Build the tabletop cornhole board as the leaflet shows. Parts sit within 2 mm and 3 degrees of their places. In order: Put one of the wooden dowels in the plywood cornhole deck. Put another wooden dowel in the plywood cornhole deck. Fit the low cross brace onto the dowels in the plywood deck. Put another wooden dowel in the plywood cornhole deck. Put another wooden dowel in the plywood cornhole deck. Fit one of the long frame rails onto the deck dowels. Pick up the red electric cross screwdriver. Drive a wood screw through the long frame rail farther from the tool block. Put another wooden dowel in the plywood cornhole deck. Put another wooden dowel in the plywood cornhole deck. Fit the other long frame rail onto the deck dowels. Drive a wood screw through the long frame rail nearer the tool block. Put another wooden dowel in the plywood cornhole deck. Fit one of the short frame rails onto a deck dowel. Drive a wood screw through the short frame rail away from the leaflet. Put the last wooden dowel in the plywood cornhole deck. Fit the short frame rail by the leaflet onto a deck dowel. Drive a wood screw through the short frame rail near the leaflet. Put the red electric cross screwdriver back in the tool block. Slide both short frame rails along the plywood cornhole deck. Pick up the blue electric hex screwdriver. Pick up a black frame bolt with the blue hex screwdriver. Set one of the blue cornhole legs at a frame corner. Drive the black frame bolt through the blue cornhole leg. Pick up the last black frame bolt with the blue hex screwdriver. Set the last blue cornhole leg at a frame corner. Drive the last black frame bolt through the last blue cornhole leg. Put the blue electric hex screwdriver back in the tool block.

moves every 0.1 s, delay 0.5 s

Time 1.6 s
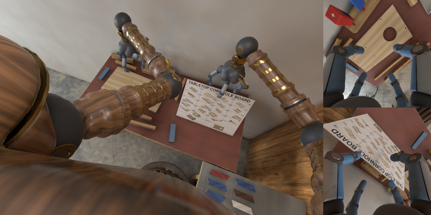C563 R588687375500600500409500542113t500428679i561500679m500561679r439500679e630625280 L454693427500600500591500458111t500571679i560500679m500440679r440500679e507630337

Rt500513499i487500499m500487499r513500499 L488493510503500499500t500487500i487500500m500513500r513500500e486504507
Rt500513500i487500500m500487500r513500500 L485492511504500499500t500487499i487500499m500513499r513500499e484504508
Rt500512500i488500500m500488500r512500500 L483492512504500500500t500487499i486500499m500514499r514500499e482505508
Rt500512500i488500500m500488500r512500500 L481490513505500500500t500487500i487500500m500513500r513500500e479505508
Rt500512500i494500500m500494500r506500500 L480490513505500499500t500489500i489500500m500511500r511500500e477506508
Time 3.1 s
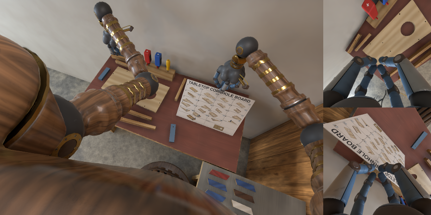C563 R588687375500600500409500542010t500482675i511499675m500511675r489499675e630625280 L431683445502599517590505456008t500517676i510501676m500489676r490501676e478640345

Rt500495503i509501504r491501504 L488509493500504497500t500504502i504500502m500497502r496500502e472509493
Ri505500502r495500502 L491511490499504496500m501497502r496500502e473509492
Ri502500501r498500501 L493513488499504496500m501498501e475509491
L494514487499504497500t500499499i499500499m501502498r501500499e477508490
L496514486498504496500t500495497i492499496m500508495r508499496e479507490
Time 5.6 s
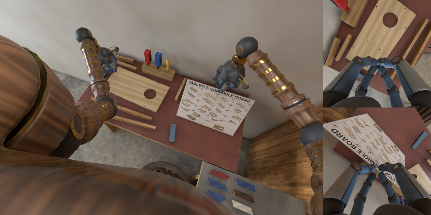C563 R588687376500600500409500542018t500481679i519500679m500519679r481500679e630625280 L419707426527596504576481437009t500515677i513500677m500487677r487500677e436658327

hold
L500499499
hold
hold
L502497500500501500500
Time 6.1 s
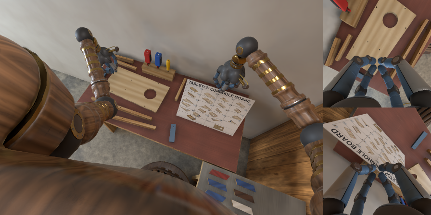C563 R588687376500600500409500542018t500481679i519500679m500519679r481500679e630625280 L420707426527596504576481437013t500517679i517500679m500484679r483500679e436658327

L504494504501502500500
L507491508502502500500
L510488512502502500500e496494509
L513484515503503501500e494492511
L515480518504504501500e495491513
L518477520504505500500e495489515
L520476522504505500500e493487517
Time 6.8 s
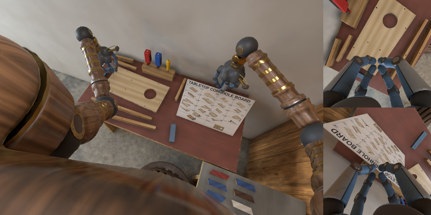C563 R588687376500600500409500542018t500481679i519500679m500519679r481500679e630625280 L421705428527596504574482436013t500517679i517500679m500483679r483500679e437657328

L521474523505506500500e492486517
L523473522505506500500e492485518
L523472521504506501500e491483518
L524472520504507502500e490481519
L523473518504507502500e489481518
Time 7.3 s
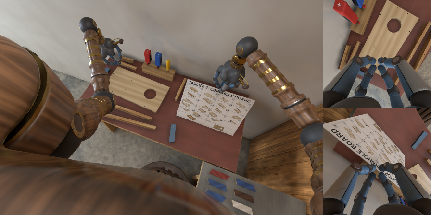C563 R588687376500600500409500542018t500481679i519500679m500519679r481500679e630625280 L429696438526596508570487430013t500517679i517500679m500483679r483500679e433652335

L523475516503507501500e488480518
L521477513503507502500e487479518
L519480510502506503500e487478516
L517483507501506503500e487478516
L514487505500506503500e487478515
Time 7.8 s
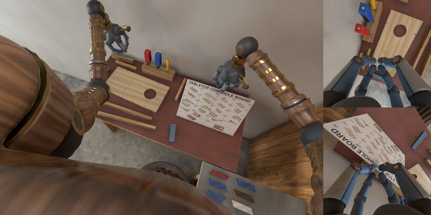C563 R588687376500600500409500542018t500481679i519500679m500519679r481500679e630625280 L442681451525596512560494421013t500517679i517500679m500483679r483500679e428644344

L510490503500505503500e486477514
L507493501499504504500e486477512
L503496499499504504500e487478512
L500498497498503504500e488479510
L497500495497502504500e489479510
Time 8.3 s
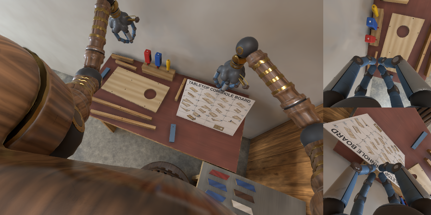C563 R588687375500600500409500542018t500481679i519500679m500519679r481500679e630625280 L452671458520597512550500414013t500517679i517500679m500483679r483500679e420633352

L494502495497501505500e490480508
L493503495498501504500e490481508
L491503494497501504500e492483506
L490503493497500504500e494485507
L491503494498500503500e495486506
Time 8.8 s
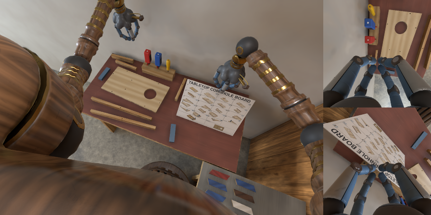C563 R588687375500600500409500542018t500481679i519500679m500519679r481500679e630625279 L454670458511599507544501410013t500517679i517500679m500483679r483500679e411622356

L492503495498500503500e496487504
L493502495498500502500e499490505
L494501495499500502500e500493504
L496500496499500501500e502494504
L499499497e504496504
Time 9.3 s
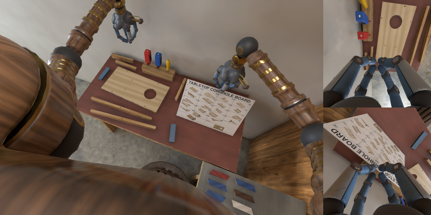C563 R588687375500600500409500542018t500481679i519500679m500519679r481500679e630625279 L449672456504600503543501410013t500517679i517500679m500483679r483500679e405614358

L500499498
hold
hold
hold
R501498498
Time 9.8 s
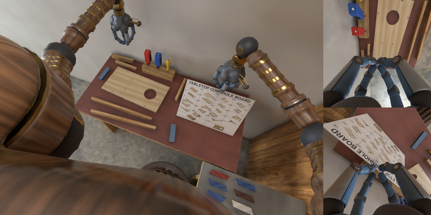C563 R588687375500600500409500542018t500481679i519500679m500519679r481500679e630625279 L445674455500600500543500410013t500517679i517500679m500483679r483500679e403612358

R501497498
R500497498
hold
hold
hold
hold
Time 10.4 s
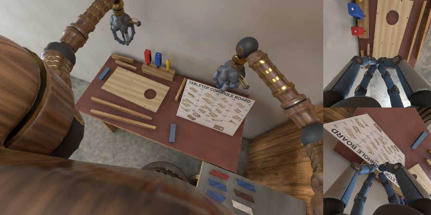C563 R589686375500600500409500542018t500481679i519500679m500519679r481500679e630625279 L445674455500600500543500410013t500517679i517500679m500483679r483500679e403612358

hold
R502499498
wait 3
B500502501
B501507506
B503514512
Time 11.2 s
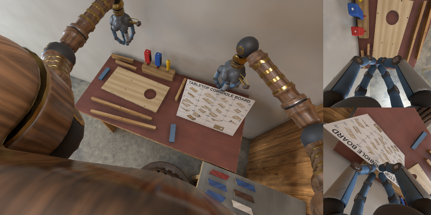C563 R589686375500600500409500542018t500481679i519500679m500519679r481500679e630625279 L445674455500600500543500410013t500517679i517500679m500483679r483500679e403612358

B505521519
B506529524
B507536530
B508541535
B509545539
B509549542
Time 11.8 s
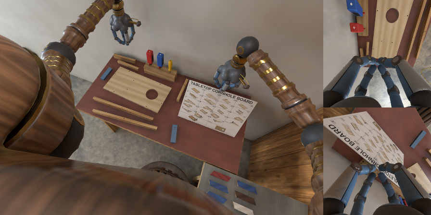C563 R588686376499600500409499542018t500481679i519500679m500519679r481500679e627625283 L444674455500600500543500410013t500517679i517500679m500483679r483500679e399612360

B509553545
B510555547
B510556548
B510557549
B510556548
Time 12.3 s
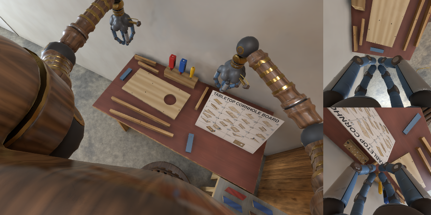C563 R588686375500600500409500542018t500481679i519500679m500519679r481500679e627625283 L445674454500600500543500410013t500517679i517500679m500483679r483500679e397612358

B510554547
B510552545
B509548541
B508543537
B507538533
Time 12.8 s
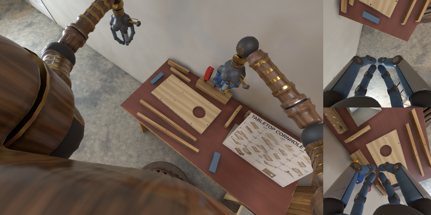C563 R588686375500600500409500542018t500481679i519500679m500519679r481500679e627625283 L445674454500600500543500410013t500517679i517500679m500483679r483500679e397612358

B507533528
B505526523
B504519517
B503511510
hold
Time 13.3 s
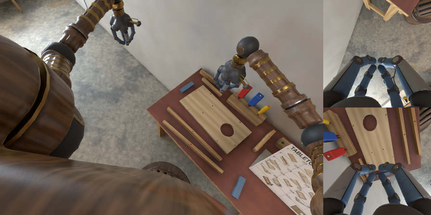C563 R589686375500600500409500542018t500481679i519500679m500519679r481500679e629625281 L446674454501600500543499410013t500517679i517500679m500483679r483500679e400612357

hold
hold
hold
hold
hold
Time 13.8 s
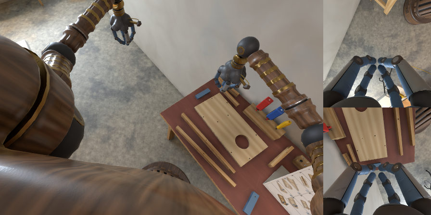C563 R590686374500600500409501542018t500481679i519500679m500519679r481500679e632625278 L446674454501600500543499410013t500517679i517500679m500483679r483500679e404612357

hold
hold
hold
hold
hold
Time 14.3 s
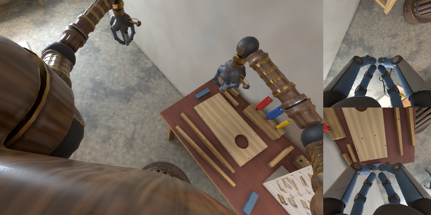C563 R588686375500600500409500542018t500481679i519500679m500519679r481500679e630625280 L445674455500600500543500410013t500517679i517500679m500483679r483500679e402612359

R500502499 L500502498
R499507499e498507504 L500507499e505506504
R500513498e499514504 L500513499e504513504
R501518498e499519503 L501517498e504518503
R501522499e498520503 L501520498e505520503
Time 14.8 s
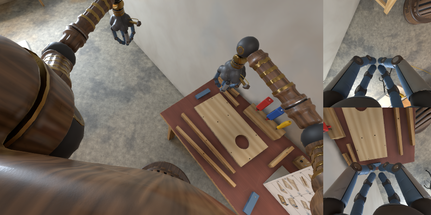C563 R589686375500600500409500542018t500481679i519500679m500519679r481500679e630625279 L445674454500600500543500410013t500517679i517500679m500483679r483500679e403612358

R501526498e497522502 L501525498e506522502
R501523498e497521503 L500523498e505520503
R500519498e498519503 L500519498e504518503
R500518499e498518504 L501517498e505518503
R500519499e498519503 L501518498e505518503
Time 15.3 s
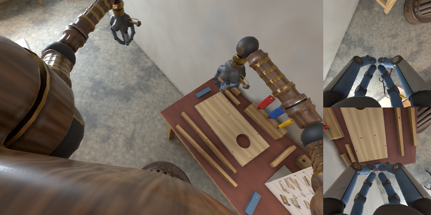C563 R589686375500600500409500542018t500481679i519500679m500519679r481500679e630626279 L445674455500600500543500410013t500517679i517500679m500483679r483500679e403613358

R501518498e498519503 L501518498e505518504
R501519498e499518503 L500518499e505518503
R501518499e499518503 L501517499e504518503
R500520499e498519503 L501519498e504519503
R500518498e498519503 L500518498e504518503
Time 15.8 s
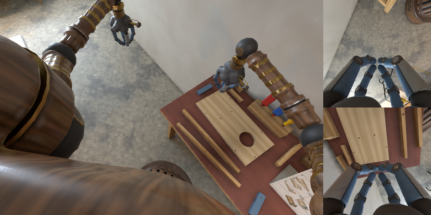C563 R589688375500600500409500542018t500481679i519500679m500519679r481500679e630627279 L445676455500600500543500410013t500517679i517500679m500483679r483500679e403613358

R500519498e498519503 L500519498e504518503
R501519498e499518503 L501518498e504518503
R501519498e499518503 L501518498e504518503
R501518499e498519503 L500517499e504518503
R500519499e498520503 L500518499e505519503
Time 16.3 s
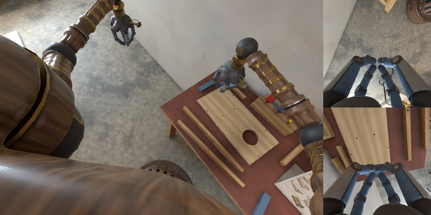C563 R589688375500600500409500542018t500481679i519500679m500519679r481500679e630625279 L445676455500600500543500410013t500517679i517500679m500483679r483500679e403612358

R500517499e499519504 L501517498e504518503
R500513499e500516504 L501513498e503516504
R500507498e499510503 L500506498e503509504
hold
R501500498
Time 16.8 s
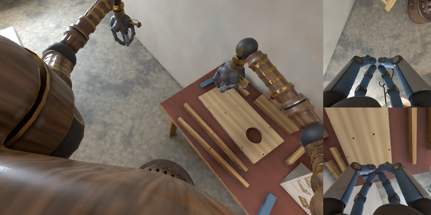C563 R589688375500600500409500542018t500481679i519500679m500519679r481500679e630627279 L445676455500600500543500410013t500517679i517500679m500483679r483500679e403613359

hold
hold
L501500499
R504498496500501500500
R515492489500504500500
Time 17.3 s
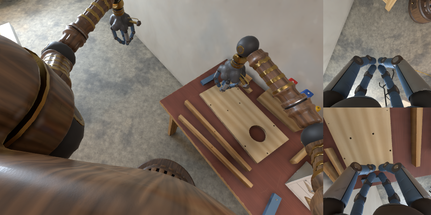C563 R589686375500600500409500542018t500481679i519500679m500519679r481500679e630625279 L445674455500600500543500410013t500517679i517500679m500483679r483500679e403611358

R527487481500507500500
R536483474500510500500
R541482471500511500500e523496472
R543484470500509500500e530484471
R544488470500509500500e530481470
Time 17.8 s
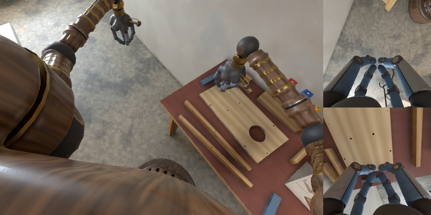C563 R590685374500600500410500543018t500481679i519500679m500519679r481500679e632625277 L445674455500600500543500410013t500517679i517500679m500483679r483500679e403611358

R543491470499512500500e527482469
R543494470499514501500e521488469
R544497469499513501500e514497467
R544499468499512500500e509502467
R544499469500512500500e507502468
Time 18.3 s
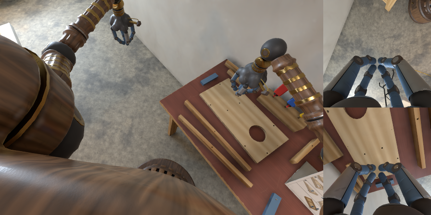C563 R611677360501600501419500558018t500481679i519500679m500519679r481500679e646621259 L445674455500600500543500410013t500517679i517500679m500483679r483500679e403611359

R545500469500512500500e506501468
R545500468499512500500e505500470
R544499469499512499500e505499472
R544499469500512499500e504498473
R544500469500511500500
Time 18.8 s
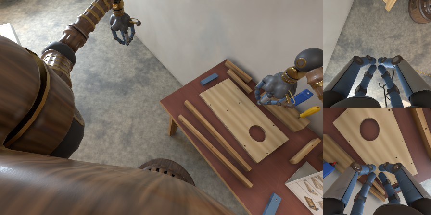C563 R635675343500600500436500577018t500481679i519500679m500519679r481500679e654620239 L445674455500600500543500410013t500517679i517500679m500483679r483500679e403611359

R544500469500511500500
R544500469499512499500
R544499469499512499500e503494481
R544499469500512500500e503493482
R544499469500512500500e502494483
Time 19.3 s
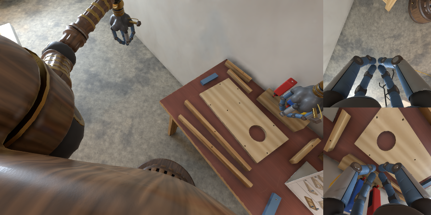C563 R660675326500600501455499589018t500481679i519500679m500519679r481500679e656620220 L445674455500600500543500410013t500517679i517500679m500483679r483500679e403611359

R544499468500511499500
R544499469500511499500
R543500469500512499500
R542502470500513499500e503493493
R541506471500514499500e503493496
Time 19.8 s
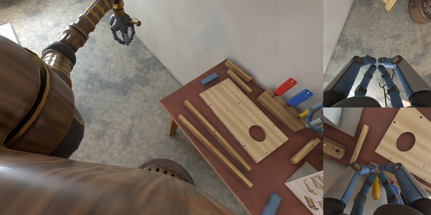C563 R685675309499600500477500597018t500481679i519500679m500519679r481500679e656618208 L445674455500600500543500410013t500517679i517500679m500483679r483500679e403611359

R539515472500512499500e501498499
R535525474500510499500e500502502
R531532477500511499500
R525534482500510499500
R514530490500505499500
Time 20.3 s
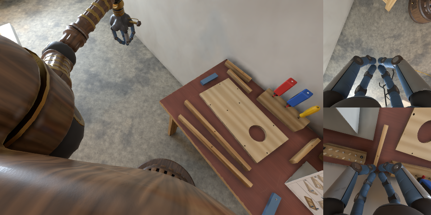C563 R709676292500600500500500600018t500481679i519500679m500519679r481500679e656615201 L445674455500600500543500410013t500517679i517500679m500483679r483500679e403611360

R505522496
R499511499
hold
hold
hold
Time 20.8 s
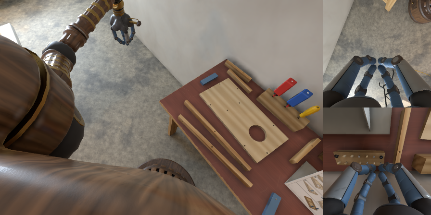C563 R727691279499600500520500598018t500481679i519500679m500519679r481500679e655618203 L445674455500600500543500410013t500517679i517500679m500483679r483500679e402611360

hold
hold
hold
R498498500
R497498501
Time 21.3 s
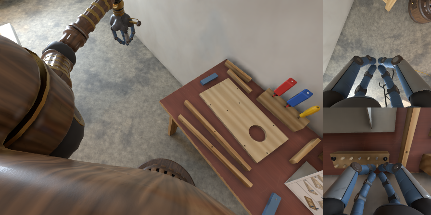C563 R727696279500600500520500598018t500481679i519500679m500519679r481500679e654619204 L445674455500600500543500410013t500517679i517500679m500483679r483500679e402611360

R498499501
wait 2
R501506499
R502513498499501500500
R501514498
R500512499
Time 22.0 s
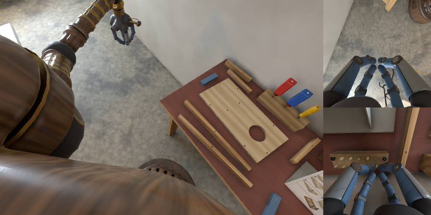C563 R727696280500600500520500598018t500481679i519500679m500519679r481500679e654619204 L445674455500600500543500410013t500517679i517500679m500483679r483500679e402611360

R499510500
R498509500
R498505499
R499501499
hold
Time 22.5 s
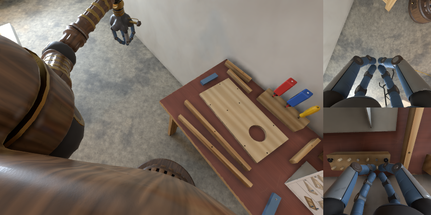C563 R728701279500600499521501598018t500481679i519500679m500519679r481500679e654621206 L445674455500600500543500410013t500517679i517500679m500483679r483500679e402611360

hold
Rt500502500i498500500m500498500r502500500
Rt500505500i495500500m500496500r505500500
Rm500496500
Rt500505500i495500500m500495500r505500500
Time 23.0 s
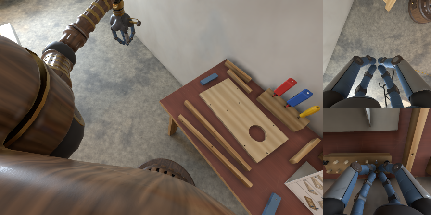C563 R728705279500600499521501598018t500481679i519500679m500519679r481500679e653622207 L445674455500600500543500410013t500517679i517500679m500483679r483500679e403611360

Rt500505500i498500500m500495500r505500500
Rt500505500i501500500m500495500r505500500
Rt500500499i501500500m500495500r501500500
Rt500502498i496500498m499496498r504500498
Rt500505497i492500497m499494496r506500496
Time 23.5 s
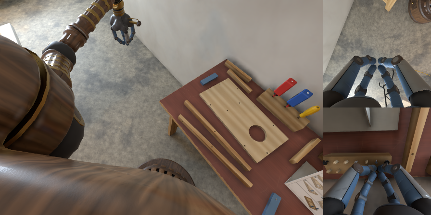C563 R728705279500600499521501598010t500486679i515500679m500515679r485500679e653622207 L445674455500600500543500410013t500517679i517500679m500483679r483500679e403611360

hold
hold
Rt500504498
hold
hold
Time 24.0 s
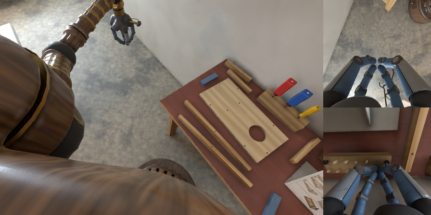C563 R728704279500600500521500598004t500487679i514500679m500511679r488500679e653622207 L445674455500600500543500410013t500517679i517500679m500483679r483500679e403611360

hold
hold
hold
hold
hold
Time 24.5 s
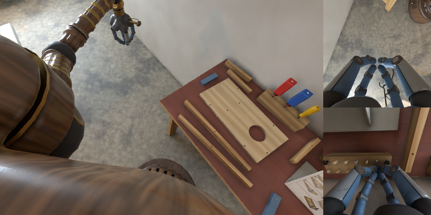C563 R728705279500600499521501598003t500489679i512500678m500512679r489500679e653622207 L445674455500600500543500410013t500517679i517500679m500483679r483500679e403611360

hold
hold
hold
Ri495498497
hold
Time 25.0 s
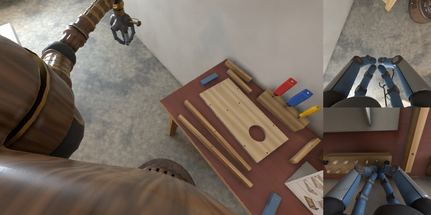C563 R728705279500600499521501598003t500489679i512500678m500512679r489500679e653622207 L445674455500600500543500410013t500517679i517500679m500483679r483500679e403611360

hold
hold
hold
hold
hold
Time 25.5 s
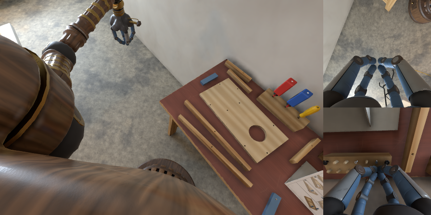C563 R728705279500600499521501598003t500489679i512500678m500512679r489500679e653622207 L445674455500600500543500410013t500517679i517500679m500483679r483500679e403611360

R499490499e504494500
R499479500e505490497
R497467501i496499498m498496498r504499498e506488495
R492459503500498500500t500503498i497499498e506488494
R482457508500495500500e505489494
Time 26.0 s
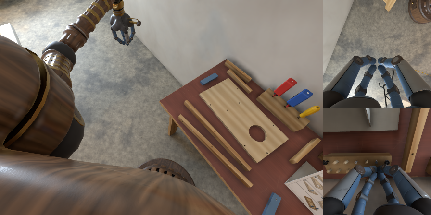C563 R728705279500600499521501598003t500489679i512500678m500512679r489500679e653622207 L445674455500600500543500410013t500517679i517500679m500483679r483500679e403611360

R472460515500492501500t500504498
R466464519500490501500i496499498m500495497
R462468521500490501500r505500497
R459476522500490501500e502498505
R456483524500490501500e502499508
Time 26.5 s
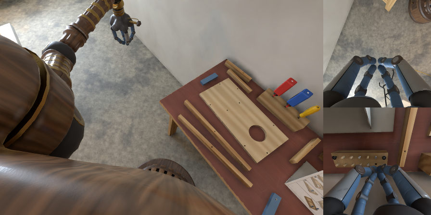C563 R725689281501600499519500598004t500488679i512500678m499512679r488500679e655616202 L445674455500600500543500410013t500517679i517500679m500483679r483500679e402611360

R454491525500489501500e500503511
R453497526500490501500e499507514
R453499526500490501500e503498514
R453500526500490501500e507490514
R453499525500491501500e505494517
